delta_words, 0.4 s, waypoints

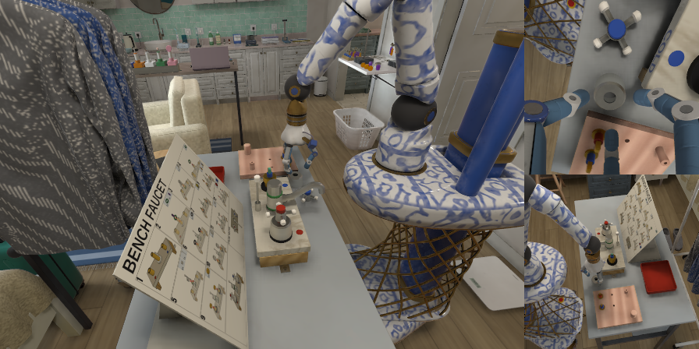R 90 456 732, 0 100 0, -100 0 9, 58, tips 0 -37 147, 32 18 147, -32 18 146. Base. Camera 536, -2 56 83, 100 4 0

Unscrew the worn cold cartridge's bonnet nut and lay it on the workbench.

R left 13 up 40 near 14 cw 41 open 1t500499500i500500500m500500500 B500500500
